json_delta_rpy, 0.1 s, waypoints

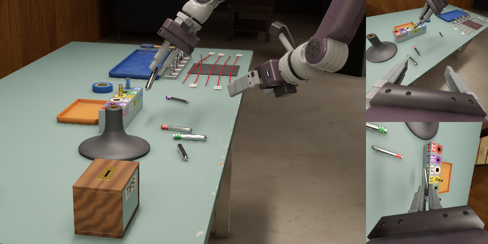R 686 -133 952, 53 21 -82, 81 18 56, 13. L 449 64 962, 60 -62 -50, -75 -65 -9, 94. Camera 482 1337 1296, 9 -95 -31, -100 -10 2

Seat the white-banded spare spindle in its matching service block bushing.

{"right": {"position": {"x": 23.7, "y": 17.4, "z": 15.4}, "rotation": {"roll": -19.1, "pitch": -4.1, "yaw": 19.1}, "grip": 0.00}, "left": {"position": {"x": 0.0, "y": 0.1, "z": 0.0}, "rotation": {"roll": 0.0, "pitch": -0.1, "yaw": 0.0}}}
